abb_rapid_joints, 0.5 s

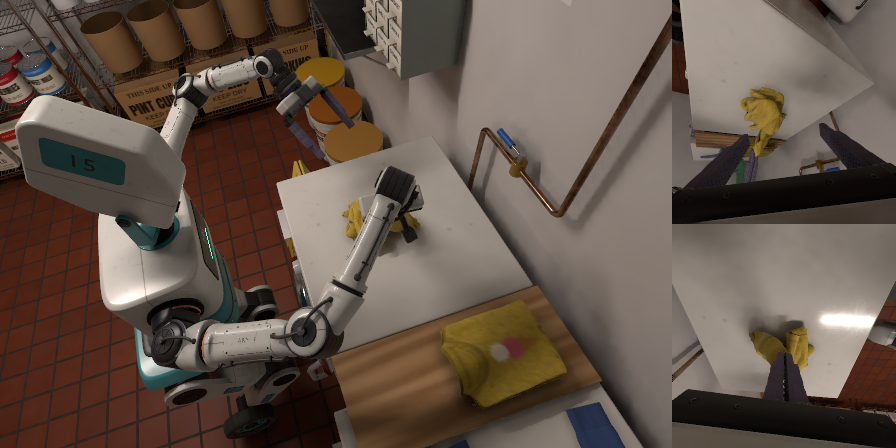R joints 109 28 -82 62 112 -94 -38, 574 -123 146, 9 37 -92, -98 20 -2, 3. L joints 115 54 -89 92 120 -65 -18, 555 155 189, 39 -62 -68, 85 53 -1, 128. Torso joints 212. Base. Camera 333 -638 947, 13 57 -82, 92 -37 -11
T_ROB_R: MoveAbsJ [109.1,28.0,-82.4,62.3,111.8,-94.2,-38.3], vmax, fine, tool0;
T_ROB_R: g_MoveTo 3.0;
T_ROB_L: MoveAbsJ [114.8,54.3,-89.2,91.6,120.1,-65.1,-18.0], vmax, fine, tool0;
T_ROB_L: g_MoveTo 128.0;
Set_torso [211.9];
Set_base [0.0,0.0,0.0];

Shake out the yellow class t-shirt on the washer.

T_ROB_R: MoveAbsJ [116.3,28.9,-78.0,60.5,115.8,-94.0,-28.8], vmax, fine, tool0;
T_ROB_R: g_MoveTo 3.1;
T_ROB_L: MoveAbsJ [112.7,56.7,-86.3,90.0,125.4,-66.8,-26.4], vmax, fine, tool0;
Set_base [-0.1,0.0,0.0];
